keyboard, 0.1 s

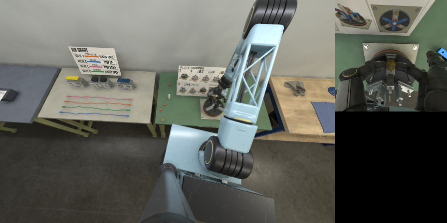R 443 971 540, 1 100 0, 100 -1 -8, 19, tips 0 -23 157, 30 100 175, 0 19 159, -30 96 176. Camera 1071, 0 92 38, 100 0 0

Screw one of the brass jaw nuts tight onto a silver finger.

> x15
